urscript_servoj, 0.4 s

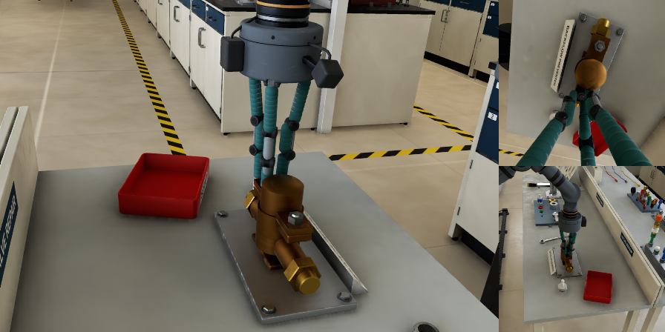R joints -20 17 45 92 -13 50 19, 620 74 105, 0 0 -100, 49 87 0, 20. Torso joints 811. Camera 837 646 396, -28 -86 -42, -96 29 6
servoj([-0.3464, 0.2950, 0.7854, 1.6062, -0.2308, 0.8715, 0.3349])
rq_move(215)
set_torso([0.811])

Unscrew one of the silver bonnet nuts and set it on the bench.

servoj([-0.3448, 0.2926, 0.7764, 1.6035, -0.2352, 0.8862, 0.3321])
